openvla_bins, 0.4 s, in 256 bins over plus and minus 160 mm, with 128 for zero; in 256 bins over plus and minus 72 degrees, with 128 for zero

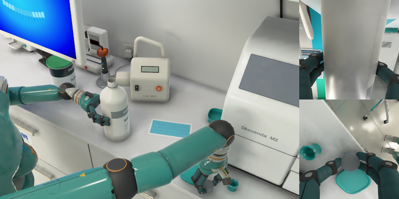R 188 272 876, 0 78 63, -93 24 -29, 27, tips 0 -21 144, 12 22 146, -12 23 146. L -132 50 1032, 86 36 -36, 50 -54 67, 86, tips 0 53 146, 12 -49 147, -12 -50 147. Camera 801, 0 -77 -63

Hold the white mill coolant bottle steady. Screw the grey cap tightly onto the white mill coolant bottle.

95 74 114 128 122 123 24 128 128 128 128 128 128 128 128 128 128 135 119 128 130 130 144 128 128 128 128 128 128 128 128 128
